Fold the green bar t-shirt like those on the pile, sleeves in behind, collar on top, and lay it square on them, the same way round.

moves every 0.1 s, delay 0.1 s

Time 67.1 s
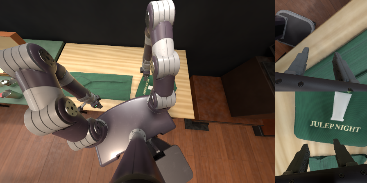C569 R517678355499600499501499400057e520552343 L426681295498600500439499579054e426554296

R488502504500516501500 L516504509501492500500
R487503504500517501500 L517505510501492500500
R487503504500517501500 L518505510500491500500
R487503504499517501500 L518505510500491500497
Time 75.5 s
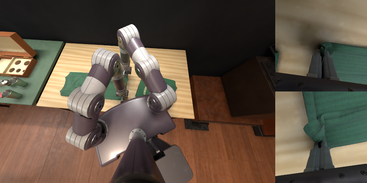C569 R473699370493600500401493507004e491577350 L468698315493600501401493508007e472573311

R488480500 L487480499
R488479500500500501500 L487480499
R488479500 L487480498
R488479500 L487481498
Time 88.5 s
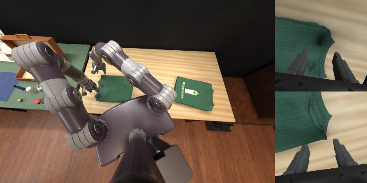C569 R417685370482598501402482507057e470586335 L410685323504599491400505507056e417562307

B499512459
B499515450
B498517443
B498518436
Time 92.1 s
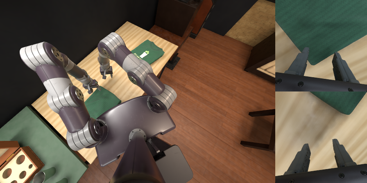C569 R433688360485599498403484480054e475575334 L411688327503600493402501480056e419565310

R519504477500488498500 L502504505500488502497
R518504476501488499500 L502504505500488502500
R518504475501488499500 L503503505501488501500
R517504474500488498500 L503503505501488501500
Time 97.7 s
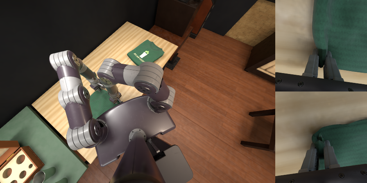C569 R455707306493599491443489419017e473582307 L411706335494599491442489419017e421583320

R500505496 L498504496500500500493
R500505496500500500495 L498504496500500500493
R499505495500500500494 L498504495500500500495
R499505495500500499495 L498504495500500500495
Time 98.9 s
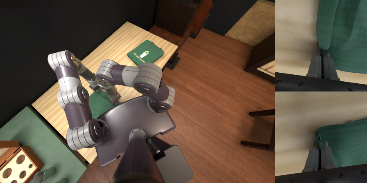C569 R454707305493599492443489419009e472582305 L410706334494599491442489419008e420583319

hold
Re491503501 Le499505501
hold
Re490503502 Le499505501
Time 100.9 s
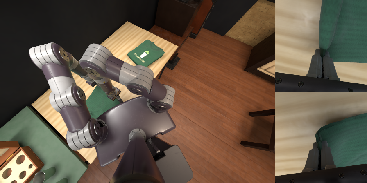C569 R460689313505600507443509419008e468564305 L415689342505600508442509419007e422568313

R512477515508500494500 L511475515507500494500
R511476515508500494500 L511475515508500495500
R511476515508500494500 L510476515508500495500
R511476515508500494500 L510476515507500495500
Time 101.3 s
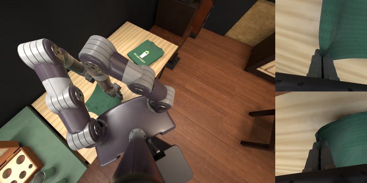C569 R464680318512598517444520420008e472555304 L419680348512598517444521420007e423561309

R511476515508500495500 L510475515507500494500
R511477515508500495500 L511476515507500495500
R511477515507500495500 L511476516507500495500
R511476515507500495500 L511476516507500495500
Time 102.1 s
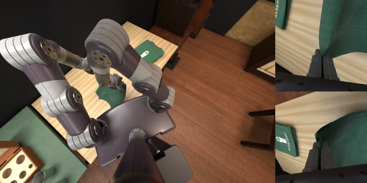C569 R473658333526589538450546427008e483544302 L428658362526589538450546427007e427551302

R512477516508500495500 L511476516507500495500
R511477516508500495500 L511476516507500495500
R511477516508500494500 L511477516507500494500
R512477517508500494500 L511477516507500495500
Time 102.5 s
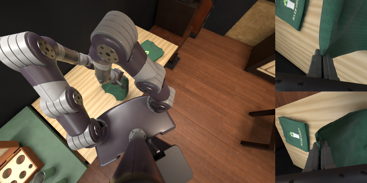C569 R477648340532583547453556432008e489540302 L432648369532583547453557432007e428548300

R512478517508500495500 L512477517508500495500
R513479517507500495500 L513478517508500495500
R513479517507500495500 L512479517507500495500
R513479517507500495500 L512479518507499495500
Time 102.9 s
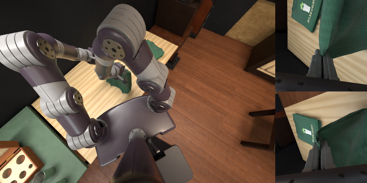C569 R482639348537575555458566438008e493537302 L437639377537575555458566438007e430547299

R513479518508500495500 L512479518507499495500
R513480518508500495500 L513479518507500495500
R513480518507500495500 L513480519507500496500
R513480519507500495500 L513481519507499496500
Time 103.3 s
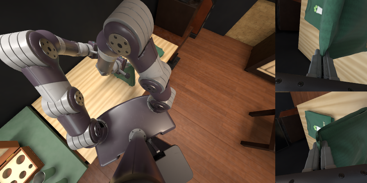C569 R487631356542567562463575445008e497535303 L442631385542567562463575445007e432547299

R514480520507499495500 L513481519507500495500
R514481519507499495500 L514481519507500495500
R514482519507500496500 L514481520507499496500
R514484520507500496500 L514483520507499496500
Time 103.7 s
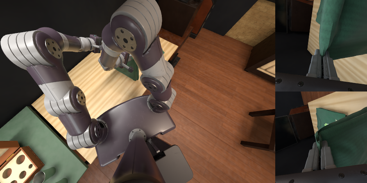C569 R493623365545558568468582452008e501534304 L448623394545558568468582452007e434548300

R514485521507500496500 L514484520507500495500
R514486521507500495500 L514485521507500495500
R515486521507500495500 L514486521506500496500
R515487521507499496500 L514487521506499496500
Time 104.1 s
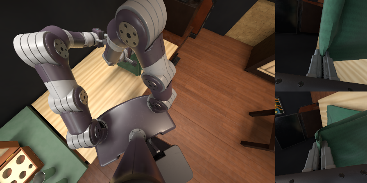C569 R499617374548548573473587459008e503533307 L454617403548549573473587459007e436550304

R515488521507499496500 L514488521507499496500
R515488522507500496500 L515488522507499496500
R515489522506500496500 L515489522507499496500
R515490523506499496500 L515489523506500496500
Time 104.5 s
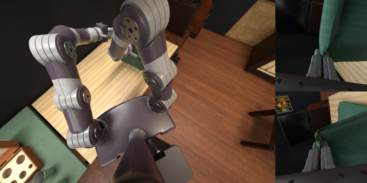C569 R505612384550539577478592468008e505534310 L460612413550539577479592467007e438555308

R516491523506499496500 L515489523506500496500
R515492521506500496500 L514491521506499496500
R512493517505500496500 L512493518506499497500
R509495513504500497500 L509494513505499498500
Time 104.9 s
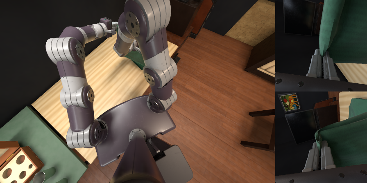C569 R511609394552530580484595475008e507535315 L466609423552531580484595474007e441562313

R507496509503500498500 L506496509503500498500
R504497505 L503497504502500498500
L501498501
R500499498501500500500
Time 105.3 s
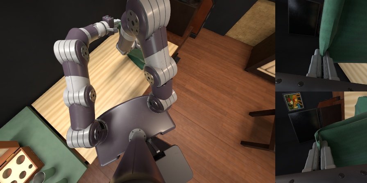C569 R514608398552527581486596477008e508536318 L469608427552527581486596478007e442566316

hold
hold
hold
hold
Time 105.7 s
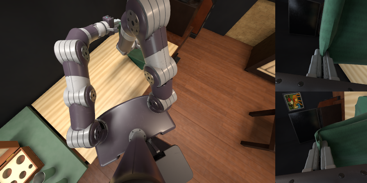C569 R514608398552526581486596478008e508536318 L469608427552526581486596478007e442566316

L499498498
R499499498
L498498498
hold
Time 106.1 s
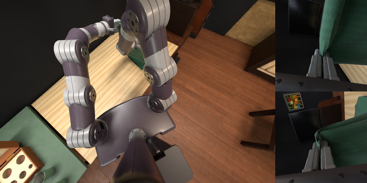C569 R514608398552526581486596478008e507536318 L469608427552526581486596478007e442566316

R500498498
hold
hold
hold
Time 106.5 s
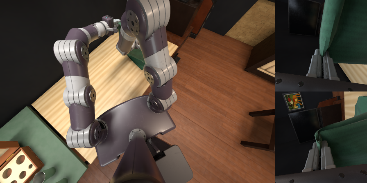C569 R514608398552526581486596478008e507536318 L468608427552526581486596478007e442566316

hold
hold
hold
hold
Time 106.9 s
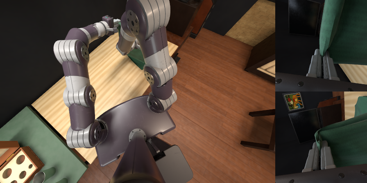C569 R514608398552526581486596478008e507536318 L468608427552526581486596478007e442566316

hold
hold
hold
hold
hold
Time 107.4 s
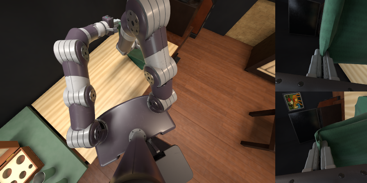C569 R514608398552526581486596478008e507536318 L468608427552526581486596478007e442566316

hold
hold
hold
hold
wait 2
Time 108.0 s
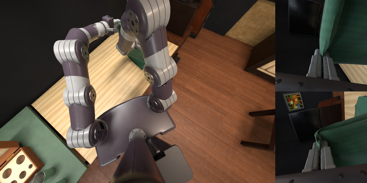C569 R514608398552526581486596478008e507536318 L468608427552526581486596478007e442566316

hold
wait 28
B504496497
B512489492
B521481486
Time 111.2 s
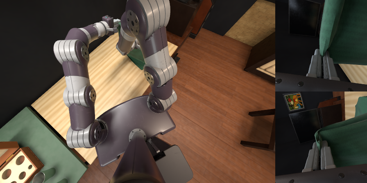C569 R514607399552526581486597478008e508536319 L468607428552526581486597478007e442566316

B529473482
B536467478
B541462474
B545458470
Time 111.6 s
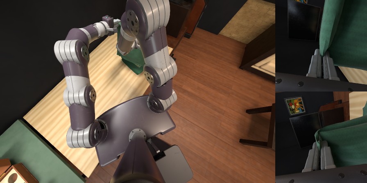C569 R514608399552526581486596478008e506536316 L468608428552526581486596478007e441567313

B547455469
R502499498501500500500 B547455469
R501499498 B547455470
B545457471
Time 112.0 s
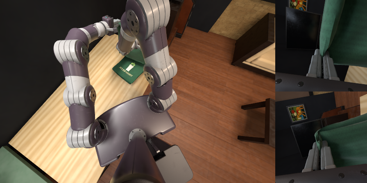C569 R514608398552526581486597478008e506536315 L468608427552526581486596478007e440566311

B541461473
L500498497501500500500 B536467477
B530473481
B522480486
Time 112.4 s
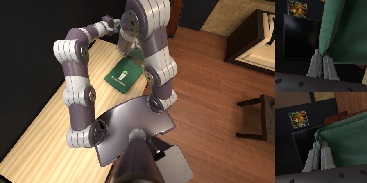C569 R514608397552526581486596478008e506536315 L468608427552526581486596478007e441566312

B513488491
R499497496
hold
hold
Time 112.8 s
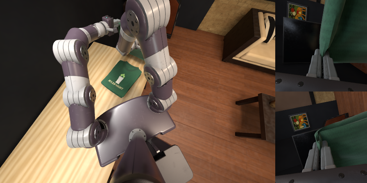C569 R513608397552526581486597478008e507536317 L468608426552526581486596478007e441565314

hold
hold
hold
hold
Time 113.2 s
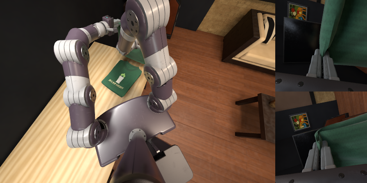C569 R514608398552526581486597478008e507536318 L468608427552526581486597478007e442566316

hold
hold
hold
hold
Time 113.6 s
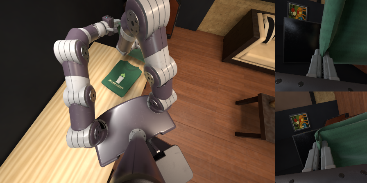C569 R514608398552526581486597478008e507536318 L468607427552526581486597478007e442566316

hold
hold
hold
hold
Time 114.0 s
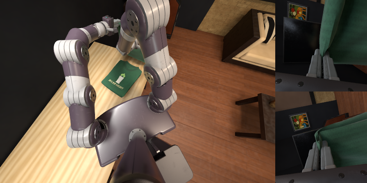C569 R514608398552526581486597478008e507536318 L468608427552526581486597478007e442566316

hold
hold
hold
hold
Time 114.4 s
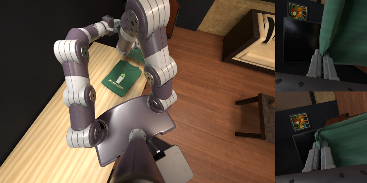C569 R514608398552526581486597478008e507536318 L468608427552526581486597478007e442566316

hold
hold
hold
hold
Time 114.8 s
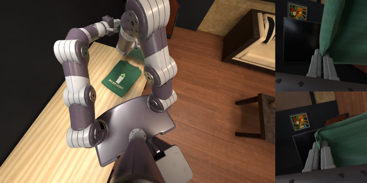C569 R514608398552526581486597478008e507536318 L468608427552526581486597478007e442566316

hold
hold
hold
hold
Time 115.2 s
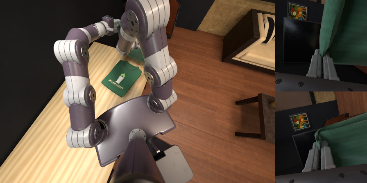C569 R514608398552526581486597478008e507536318 L468608427552526581486597478007e442566316

hold
hold
hold
hold
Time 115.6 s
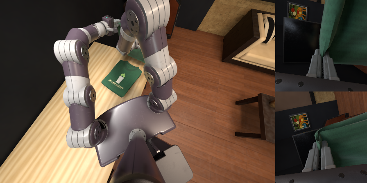C569 R514608398552526581486597478008e507536318 L468608427552526581486597478007e442566316

hold
hold
hold
hold
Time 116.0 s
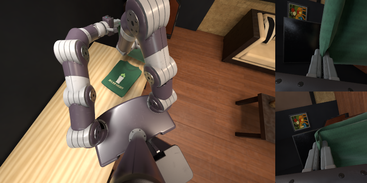C569 R514608398552526581486597478008e507536318 L468608427552526581486597478007e442566316

hold
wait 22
R500502499 L500502498
R500506499 L500506498
R500510498 L500511498
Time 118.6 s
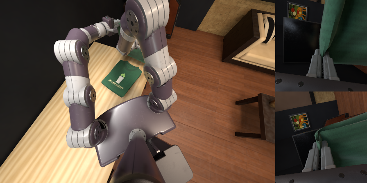C569 R514609398552526581486597478008e507537319 L468609427552526581486597478007e442566316

R499513497500500500500 L500514498500500500500
R499516497499500501500 L499516497
R498517496 L498516495499500501500
R495517491499500501500 L495516491498500501500
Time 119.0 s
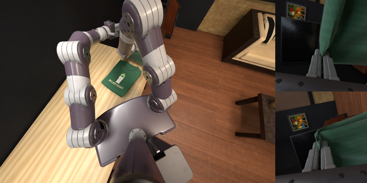C569 R514615398552527581485596477008e504539322 L468615427552527581485596477007e442569317

R492515486498500501500 L492515486498500501500
R490514483497501502500 L490514483498501502500
R490514483497501502500 L490513484498501502500
R491514485497500502500 L490514485497500502500
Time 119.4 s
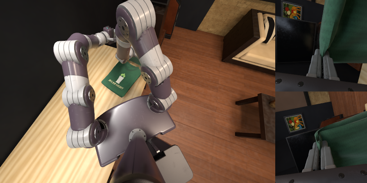C569 R510622392552531580483595474008e500542323 L465622421552531580483595474007e440568317

R491515486497500502500 L491514485496500502500
R491515485496500503500 L492514485496500503500
R491514485496500503500 L492514485497500503500
R492514485496500503500 L491514485497500502500
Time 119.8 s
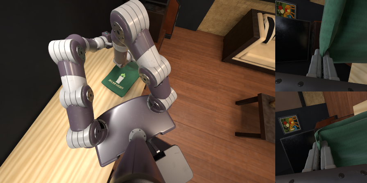C569 R506629386550537578480593469008e496544322 L461629415550537578480593469007e439566315

R492514485497500502500 L491515485496500502500
R491515485497500503500 L491514485496500503500
R491515486496500503500 L492514485496500503500
R492514486496500503500 L492514486496500502500
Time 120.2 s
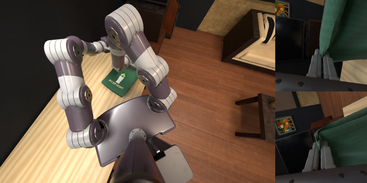C569 R502636380549543576477590464008e492546321 L457635409549543576477590464007e437564314

R491514485496500503500 L492515486497500502500
R491515485496500502500 L491515485497500503500
R491515486496500502500 L491514485496500503500
R492515486496500503500 L492515486496501503500
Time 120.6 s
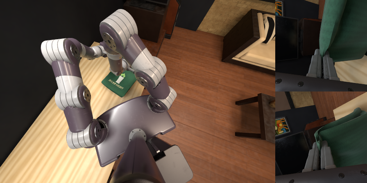C569 R499642375547548574474588459008e488548319 L453642404547548574474588459007e435564314

R492515486496500503500 L492515486496500503500
R492515486496500503500 L492515486496500502500
R492515486496500503500 L492515486496500502500
R492515486496500503500 L492515486496500503500
